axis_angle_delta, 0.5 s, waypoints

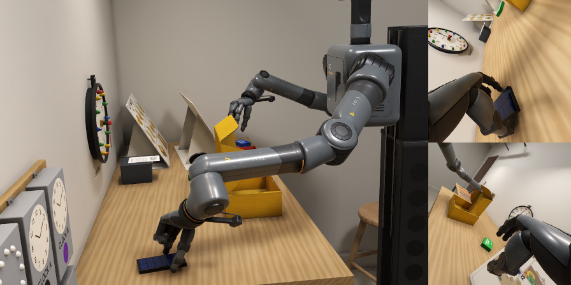R 437 -302 961, 25 44 -86, 44 74 50, 58, tips 16 9 124, 27 83 124, 6 83 124, -13 40 67. L 639 529 818, 41 12 -90, -40 91 -6, 50, tips 16 -1 123, 28 -92 125, 6 -44 75, -13 -41 67. Base. Camera 493 1548 1331, 2 -97 -23, -100 -1 -5

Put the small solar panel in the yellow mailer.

right position: 0.0 0.0 0.0; thumb: 0.0 0.0 0.0; index: 0.0 0.0 0.0; middle: 0.0 0.0 0.0; ring: 0.0 -0.1 0.0
left position: 0.0 0.0 -0.1; rotation: -0.92 0.35 -0.18 0.1; gripper: 3.4; thumb: 0.1 -1.2 0.0; index: 0.0 1.0 0.0; middle: 0.0 0.0 0.0; ring: 0.0 0.0 0.0
base: 0.0 0.0 0.0
